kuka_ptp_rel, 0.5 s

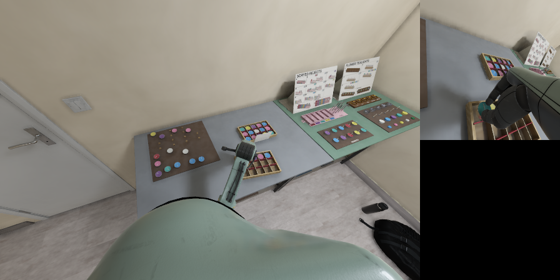R joints 45 7 119 -1 -89 1, 450 -353 921, 1 -1 -100, 68 -73 1, 5, tips 19 38 149, 21 70 151, 8 53 80, -14 50 70. Torso joints 661. Base. Head -20 52. Camera 101 -26 1635, 58 -21 -79, -34 -94 0

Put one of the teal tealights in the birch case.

PTP_REL {A1 0.43, A2 -1.58, A3 -2.50, A4 0.46, A5 4.56, A6 -0.14}
GRIP(0.1)
